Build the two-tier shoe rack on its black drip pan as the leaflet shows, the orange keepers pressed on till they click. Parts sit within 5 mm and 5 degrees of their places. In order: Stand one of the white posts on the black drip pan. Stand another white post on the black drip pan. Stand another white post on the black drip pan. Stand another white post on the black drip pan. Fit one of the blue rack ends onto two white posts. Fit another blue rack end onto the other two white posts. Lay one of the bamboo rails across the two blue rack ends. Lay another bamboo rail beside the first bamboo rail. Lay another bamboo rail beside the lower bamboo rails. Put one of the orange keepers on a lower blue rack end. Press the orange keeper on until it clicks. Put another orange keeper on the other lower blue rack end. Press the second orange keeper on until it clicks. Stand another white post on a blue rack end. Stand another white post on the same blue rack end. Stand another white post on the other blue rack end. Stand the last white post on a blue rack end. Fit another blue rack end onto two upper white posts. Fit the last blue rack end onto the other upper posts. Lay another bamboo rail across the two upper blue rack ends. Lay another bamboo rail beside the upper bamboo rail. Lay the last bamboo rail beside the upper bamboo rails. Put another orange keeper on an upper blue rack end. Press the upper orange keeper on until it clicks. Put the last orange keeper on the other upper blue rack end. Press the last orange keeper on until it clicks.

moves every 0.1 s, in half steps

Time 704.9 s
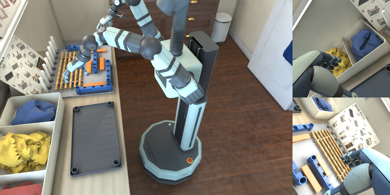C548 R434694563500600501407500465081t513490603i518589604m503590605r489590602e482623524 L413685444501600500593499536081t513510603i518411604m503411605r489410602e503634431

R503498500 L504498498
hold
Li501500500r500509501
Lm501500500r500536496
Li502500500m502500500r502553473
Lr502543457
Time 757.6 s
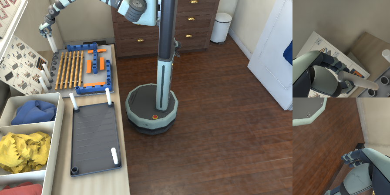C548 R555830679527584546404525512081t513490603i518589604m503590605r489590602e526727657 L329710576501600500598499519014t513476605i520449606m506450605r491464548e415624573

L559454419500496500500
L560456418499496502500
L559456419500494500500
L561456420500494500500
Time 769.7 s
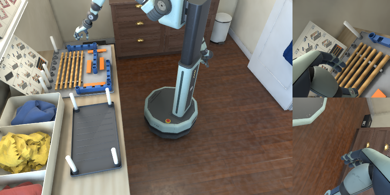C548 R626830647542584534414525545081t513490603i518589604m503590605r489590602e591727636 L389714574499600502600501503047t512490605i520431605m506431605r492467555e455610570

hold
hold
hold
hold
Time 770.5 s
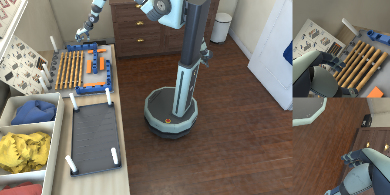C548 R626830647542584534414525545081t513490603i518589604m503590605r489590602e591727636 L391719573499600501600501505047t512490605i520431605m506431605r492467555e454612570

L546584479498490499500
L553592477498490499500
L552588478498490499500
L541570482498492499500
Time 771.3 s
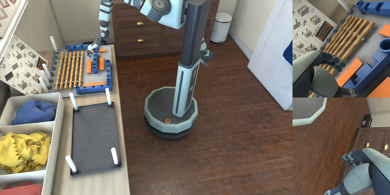C548 R626830647542584534414525545081t513490603i518589604m503590605r489590602e591727636 L404744567501600499599499514047t512490605i520431605m506431605r492467555e445628574

hold
L501500498t500497500i500502500m500502500
L500514500t500493500i500505500m500505500
L498530499
L500540497501500498500t500495500i500505500m500505500
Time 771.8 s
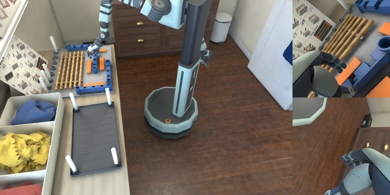C548 R626830647542584534414525545081t513490603i518589604m503590605r489590602e591727636 L404747567501600499599499514038t512485605i520435605m506435605r492467555e444631574

L501542498i500502500m500501500
L503540500t501494499i499504500m500503500r500499499
L503534500t500501500i500501500m499500500r500500501
L503524500t500496500i500503500m500503500r500499500
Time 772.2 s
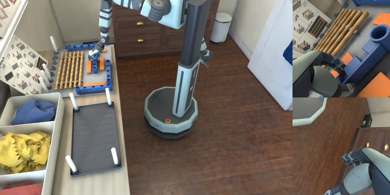C548 R626830647542584534414525545081t513490603i518589604m503590605r489590602e591727636 L404756567502600500599498514030t513481604i520439605m505438605r492466555e442639575

L503516500t500502500i500501500m500501500r500500501
Lt500501500
Li500499500
hold
hold
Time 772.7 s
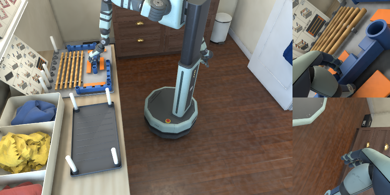C548 R626830647542584534414525545081t513490603i518589604m503590605r489590602e591727636 L404758566502600500599498514031t512482604i520439605m505439605r492466556e441641575

Lt500497500i500504500m500503500
Lt500495500i500506500m500505500
hold
Lt500496500i500506500m500505500
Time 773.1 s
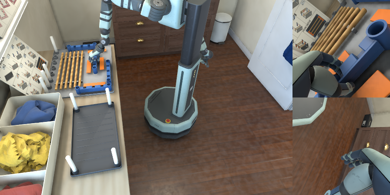C548 R626830647542584534414525545081t513490603i518589604m503590605r489590602e591727636 L404758566502600500599498514022t513478605i520444606m505443605r492466556e441641575

Lt500498500i500501500m500502500
Lt501489497i499506498m500504498r500500499
Lt502477492i498511496m499509496r500500497
Lt503470487i498515494m499513494
Lr500500498
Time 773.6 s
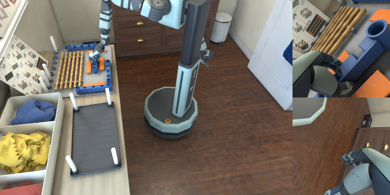C548 R626830647542584534414525545081t513490603i518589604m503590605r489590602e591727636 L404758566502600500599498514019t512476604i520445605m505445605r492466553e441641575

Lt504471488i498516494m500514494r500500498
Lr500500498
Lr500500498
hold
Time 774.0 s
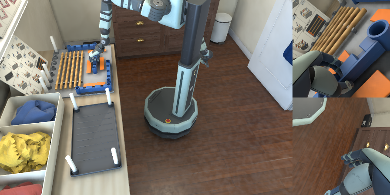C548 R626830647542584534414525545081t513490603i518589604m503590605r489590602e591727636 L404758566502600500599498514018t512476604i520445605m506445605r492466551e441641575

L501486498r500500498
L503464497
L503448487500494500500
L506442468500486500500m498514494r500499498
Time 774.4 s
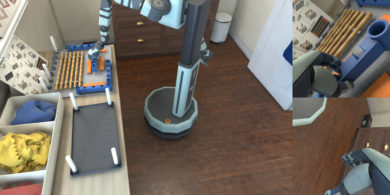C548 R626830647542584534414525545081t513490603i518589604m503590605r489590602e591727636 L404752566502600500599498516018t512476604i520446605m506445605r492466549e443635574

L509448445500476500500
L512460426500468500500
L513468415500464500500
L512468411499462502500r500499499
